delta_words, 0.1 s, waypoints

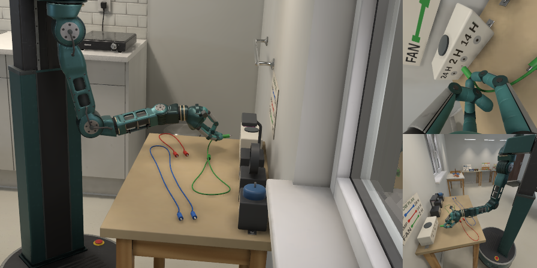R 107 663 1901, 82 57 5, -57 82 -3, 16, tips 0 30 105, 10 6 151, -7 4 150. Base. Camera 1487, 2 33 94, 100 -5 0

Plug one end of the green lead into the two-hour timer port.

R right 7 down 8 away 5 cw 6 tipleft 7 close 15t500500501i489494494m513492491 B499500500
